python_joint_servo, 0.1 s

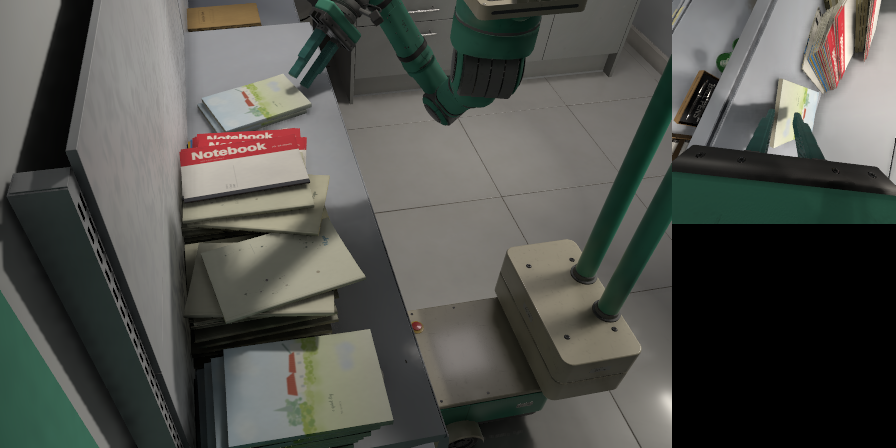R joints 107 43 -46 134 -80 101 -101, 385 -246 45, 66 45 -60, 58 21 79, 34. Camera 538 948 802, -14 -68 -72, -98 19 1
arm.servo_j([1.874, 0.749, -0.804, 2.338, -1.403, 1.760, -1.767])
arm.gripper.move(0.034)

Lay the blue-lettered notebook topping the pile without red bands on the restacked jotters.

arm.servo_j([1.880, 0.821, -0.841, 2.374, -1.384, 1.707, -1.698])
arm.gripper.move(0.061)
